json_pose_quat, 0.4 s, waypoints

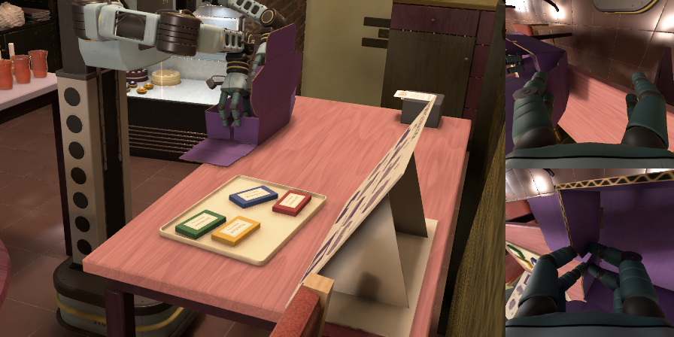R 399 -98 833, 14 -47 -87, 12 88 -45, 0, tips 18 -9 129, 19 3 125, -19 4 126, -19 -9 129. L 350 260 850, 12 -60 -79, -3 79 -61, 112, tips 18 66 131, 19 -66 131, -19 -64 132, -19 66 131. Base. Camera 1004 -1540 1366, -33 86 -39, 93 37 3
{"right": {"position": [0.399, -0.098, 0.833], "rotation": [0.083, 0.042, 0.967, -0.238], "gripper": 0.000, "thumb": [0.018, -0.009, 0.129], "index": [0.019, 0.003, 0.125], "middle": [-0.019, 0.004, 0.126], "ring": [-0.019, -0.009, 0.129]}, "left": {"position": [0.350, 0.260, 0.850], "rotation": [0.051, -0.033, 0.945, -0.320], "gripper": 0.112, "thumb": [0.018, 0.066, 0.131], "index": [0.019, -0.066, 0.131], "middle": [-0.019, -0.064, 0.132], "ring": [-0.019, 0.066, 0.131]}, "base": [0.000, 0.000, 0.000]}

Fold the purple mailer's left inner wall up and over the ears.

{"right": {"position": [0.399, -0.098, 0.827], "rotation": [0.080, 0.040, 0.967, -0.239], "thumb": [0.018, 0.014, 0.115], "index": [0.019, -0.026, 0.104], "middle": [-0.019, -0.026, 0.103], "ring": [-0.019, 0.027, 0.101]}, "left": {"position": [0.384, 0.185, 0.872], "rotation": [-0.003, 0.010, 0.945, -0.327], "index": [0.019, -0.067, 0.131], "middle": [-0.019, -0.066, 0.131], "ring": [-0.019, 0.065, 0.132]}}
